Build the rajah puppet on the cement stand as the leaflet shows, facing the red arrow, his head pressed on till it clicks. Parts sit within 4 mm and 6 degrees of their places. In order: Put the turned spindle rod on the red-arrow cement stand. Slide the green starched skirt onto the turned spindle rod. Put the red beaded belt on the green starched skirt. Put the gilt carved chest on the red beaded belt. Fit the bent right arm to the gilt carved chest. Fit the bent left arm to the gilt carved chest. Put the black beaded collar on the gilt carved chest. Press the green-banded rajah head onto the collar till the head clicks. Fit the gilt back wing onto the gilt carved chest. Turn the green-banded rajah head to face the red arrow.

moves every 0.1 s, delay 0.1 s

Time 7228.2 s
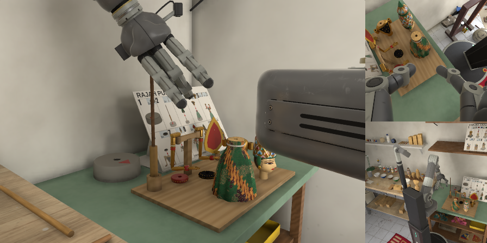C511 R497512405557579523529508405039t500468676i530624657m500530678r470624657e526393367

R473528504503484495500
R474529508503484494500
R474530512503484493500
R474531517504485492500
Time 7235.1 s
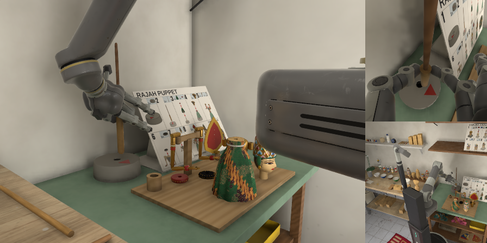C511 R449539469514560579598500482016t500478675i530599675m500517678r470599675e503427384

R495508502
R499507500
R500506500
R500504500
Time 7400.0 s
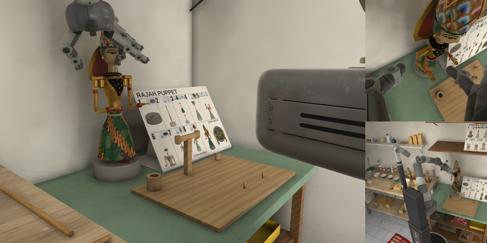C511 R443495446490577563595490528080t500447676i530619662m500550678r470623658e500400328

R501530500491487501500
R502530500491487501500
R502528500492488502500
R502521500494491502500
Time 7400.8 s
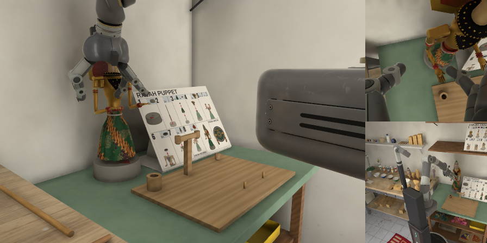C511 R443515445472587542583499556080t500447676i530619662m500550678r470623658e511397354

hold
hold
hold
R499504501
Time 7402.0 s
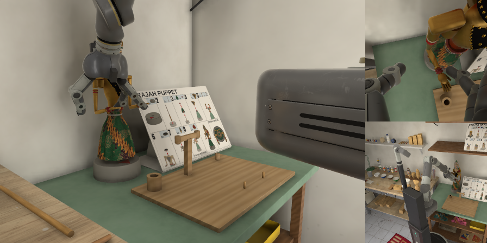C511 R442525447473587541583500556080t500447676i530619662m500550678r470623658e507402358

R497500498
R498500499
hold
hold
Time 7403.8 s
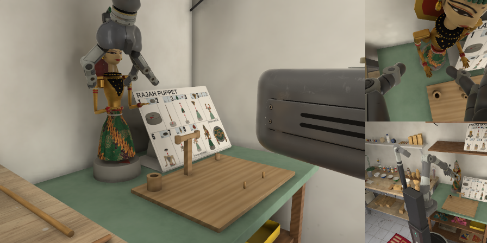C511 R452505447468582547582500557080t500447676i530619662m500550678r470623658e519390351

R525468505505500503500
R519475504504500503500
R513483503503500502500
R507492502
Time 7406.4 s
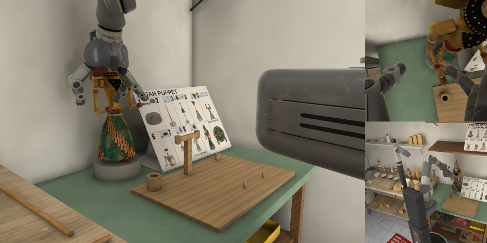C511 R443521446472587541582500557080t500447676i530619662m500550678r470623658e509399357

R497513501
R497507499
R497502498
R497500498
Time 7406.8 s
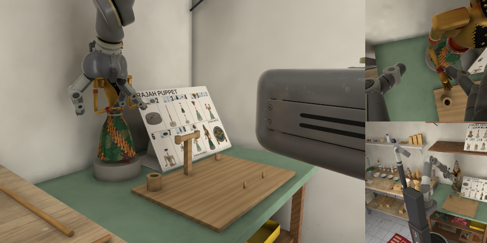C511 R441525446472587541582500557080t500447676i530619662m500550678r470623658e507401358

R497500498
hold
R499500499
hold
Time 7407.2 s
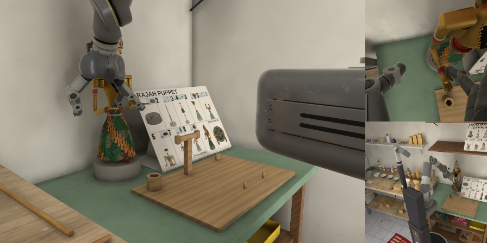C511 R440525446472586541582500557080t500447676i530619662m500550678r470623658e507402358

hold
hold
R502499501
R504499502
R505496503
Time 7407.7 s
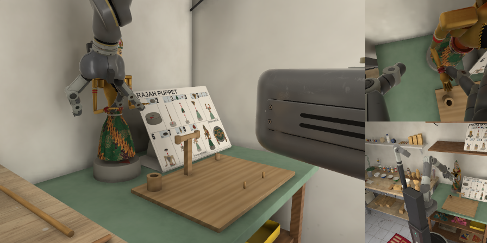C511 R440525446472586541582500557080t500447676i530619662m500550678r470623658e507402358

R506491502
R506482498
R507475496
R512470497502500501500
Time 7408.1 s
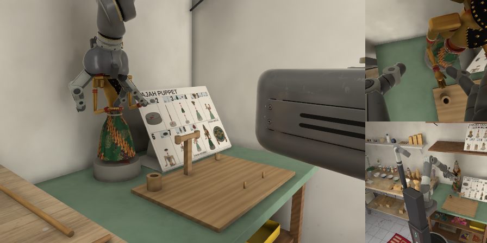C511 R443521446471586541582500557080t500447676i530619662m500550678r470623658e510399357

R518468501503500502500
R523466504504500503500
R526466505505500504500
R527467505506500504500
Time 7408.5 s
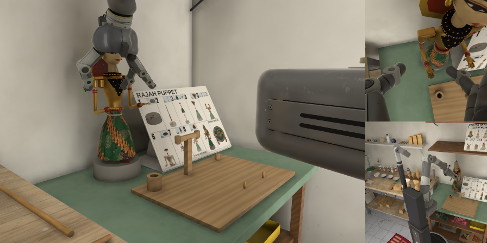C511 R451505446468583546582500557080t500447676i530619662m500550678r470623658e523388350

R526467505505500503500
R521473504504500502500
R515482503503500502500
R507492502
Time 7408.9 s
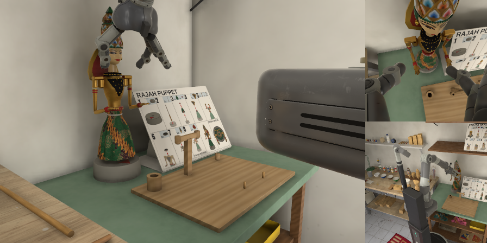C511 R462492448464577552582500557080t500447676i530619662m500550678r470623658e535382345

hold
hold
hold
hold
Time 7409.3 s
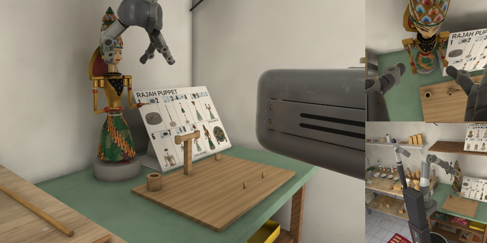C511 R463491449464577553582500557080t500447676i530619662m500550678r470623658e535382345

R500499500
hold
hold
hold
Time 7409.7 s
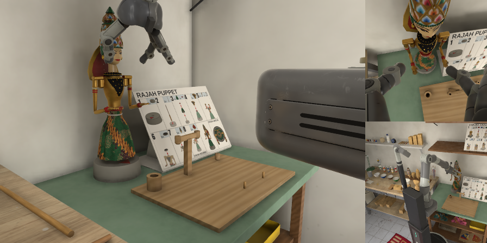C511 R463490448464577553582500557080t500447676i530619662m500550678r470623658e535382345

hold
hold
hold
hold
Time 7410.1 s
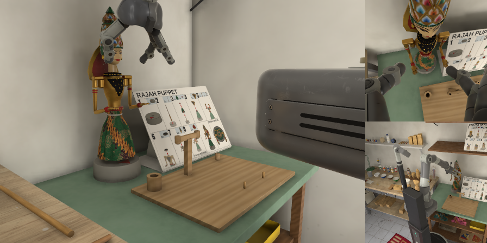C511 R463490448464577553582500557080t500447676i530619662m500550678r470623658e535382345

done
